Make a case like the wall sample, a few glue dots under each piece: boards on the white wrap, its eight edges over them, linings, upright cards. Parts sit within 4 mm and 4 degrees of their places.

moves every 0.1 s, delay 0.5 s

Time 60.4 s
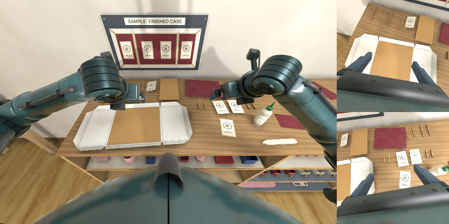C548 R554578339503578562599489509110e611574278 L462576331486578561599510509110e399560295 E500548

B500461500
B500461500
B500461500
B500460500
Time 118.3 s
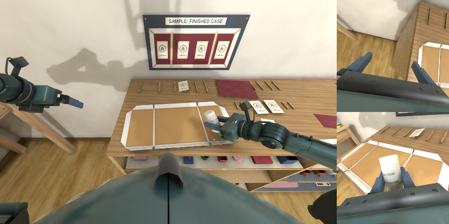C548 R543609332438549562570500571040e630562248 L407581328500587550600500500110e365538238 E500548

R508512502
R501509501
R500502500
R500494499
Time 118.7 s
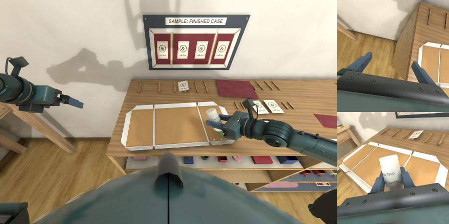C548 R547605332438549561570500571040e632555247 L407581328500587550600500500110e365538238 E500548

R501488502
R508490516
R515496531500501500500
R515502531
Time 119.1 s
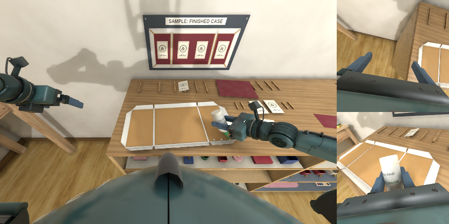C548 R550609332438549561570500571040e632555247 L407581328500587550600500500110e365538238 E500548

R508509516
R503511503
hold
R500499500
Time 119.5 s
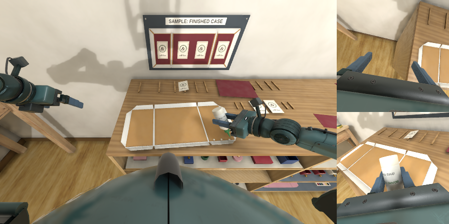C548 R552606335438549561570500571040e632553248 L407581328500587550600500500110e365538238 E500548

R500491500
R500488506
R499492518
R497497528
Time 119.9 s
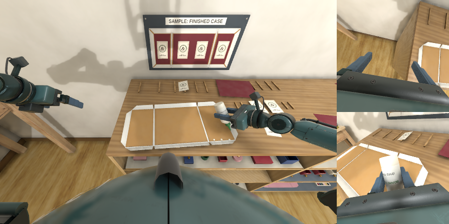C548 R555608343438549561571500571040e631556252 L407581328500587550600500500110e365538238 E500548

R497500532
R498503526
R500509513
R501511503
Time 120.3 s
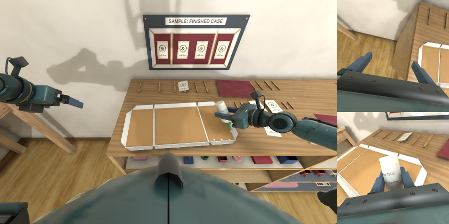C548 R555606345438549562571500571040e630556254 L407581328500587550600500500110e365538238 E500548

hold
R500498499
R500491499
R500489506
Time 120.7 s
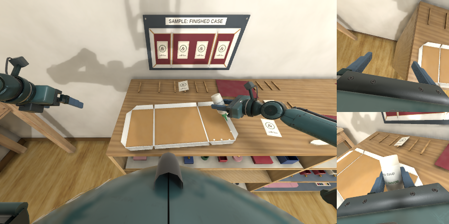C548 R554607356438549561570501571040e626562261 L407581328500587550600500500110e365538238 E500548

R499493518
R497497528
R497499532
R499502526
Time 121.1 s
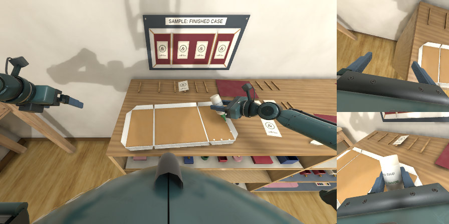C548 R554609357438549562571500571040e626563261 L407581328500587550600500500110e365538238 E500548

R500510513
R501511503
R501506500
R500498500
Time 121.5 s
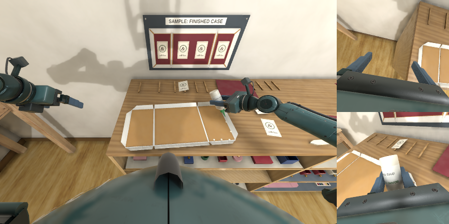C548 R553606365438549561570501571040e622566268 L407581328500587550600500500110e365538238 E500548

R499491500
R494488508
R482493526
R478501532
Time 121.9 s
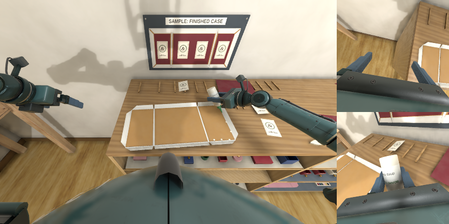C548 R553609370438549561571500571040e619569270 L407581328500587550600500500110e365538238 E500548

R487509519
R497511504
R501507499
R500498500
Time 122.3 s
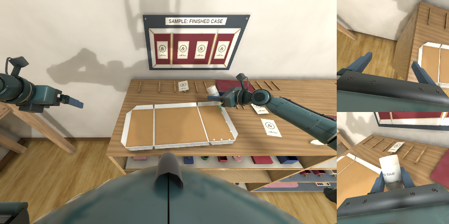C548 R552606372438549562571500571040e619568271 L407581328500587550600500500110e365538238 E500548

R500491500
R494488499
R480492498
R475501498
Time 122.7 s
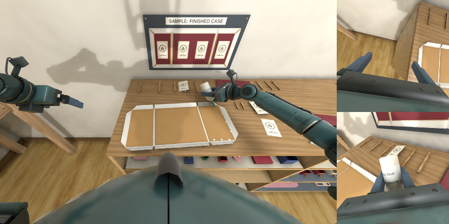C548 R546609380438549561571500571040e611572279 L407581328500587550600500500110e365538238 E500548

R485509499
R496511500
R501507500
R501498500
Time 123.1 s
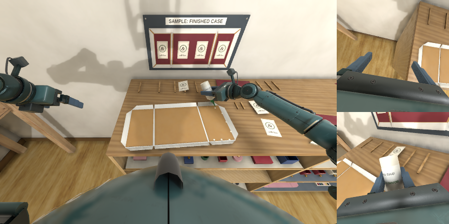C548 R545606380438549562571500571040e612571279 L407581328500587550600500500110e365538238 E500548

R500491499
R500488500
R500493500
hold
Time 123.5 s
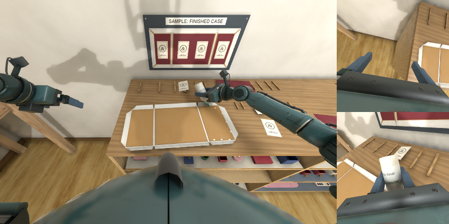C548 R539609380438549562571500571040e609572281 L407581328500587550600500500110e365538238 E500548

hold
hold
R481499500
R465500501e487500514
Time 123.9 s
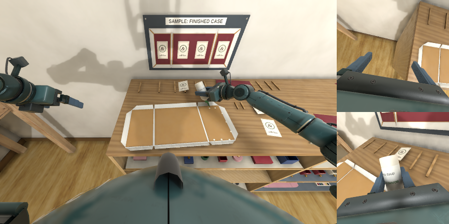C548 R539606380438549562571500571040e610571281 L407581328500587550600500500110e365538238 E500548

R472506501
R491511500
R500509499
R501502500
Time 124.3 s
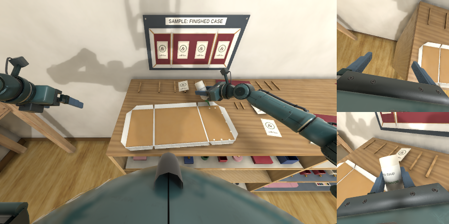C548 R536606380438549562571500571040e609571282 L407581328500587550600500500110e365538238 E500548

R500493500
R501487498
R508490489
R515497480
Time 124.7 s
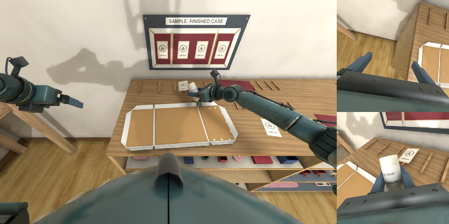C548 R529609380438549562571500571040e606572285 L407581328500587550600500500110e365538238 E500548

R519500476
R517501477
R510507485500499500500
R503512495
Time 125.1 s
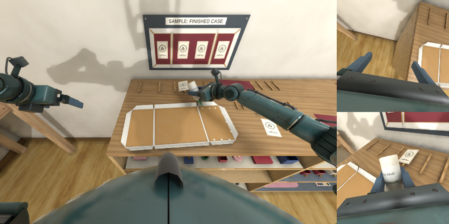C548 R529606379438549562571500571040e607571285 L407581328500587550600500500110e365538238 E500548

R500509500
R499502501
R500493500
R500488498
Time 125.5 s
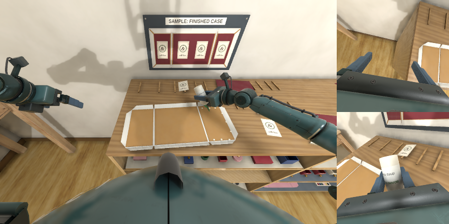C548 R537606369438549562571500571040e615569276 L407581328500587550600500500110e365538238 E500548

R501491488
R501496477
R502499472
R501501473
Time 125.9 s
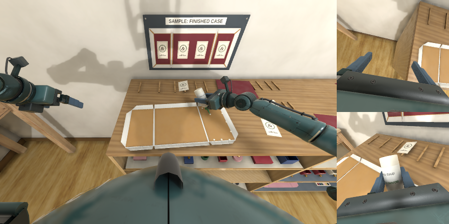C548 R537609369438549561570500571040e615570275 L407581328500587550600500500110e365538238 E500548

R501508483
R500512494
R500509500
R500502501
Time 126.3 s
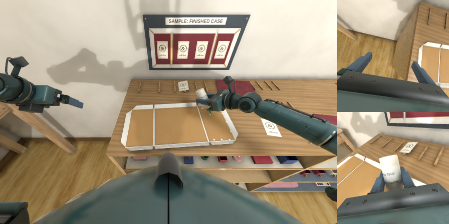C548 R538605362438549562571500571040e618568272 L407581328500587550600500500110e365538238 E500548

R500494500
R500488498
R501490488
R501496477
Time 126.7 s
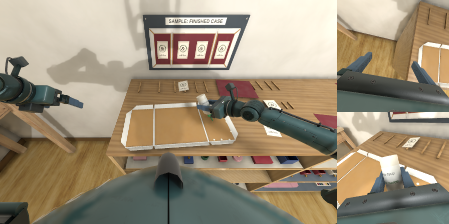C548 R538609356438549562570500571040e621569267 L407581328500587550600500500110e365538238 E500548

R501500471
R501501473
R501507484
R500512495
